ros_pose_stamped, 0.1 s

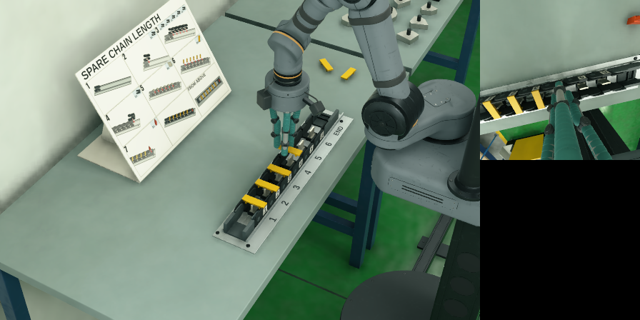R 384 132 62, 0 0 -100, 51 -86 1, 21. Base. Camera -219 1397 1272, 37 -65 -67, -87 -49 0
pose: {position: {x: 0.3839, y: 0.1317, z: 0.0621}, orientation: {x: 0.965, y: 0.262, z: 0.001, w: 0.003}}
gripper: {position: 0.0212}
base: {forward: 0.0000, left: 0.0000, turn_left: 0.000}

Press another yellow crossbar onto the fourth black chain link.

pose: {position: {x: 0.3836, y: 0.1322, z: 0.0623}, orientation: {x: 0.966, y: 0.260, z: 0.001, w: 0.002}}
gripper: {position: 0.0123}
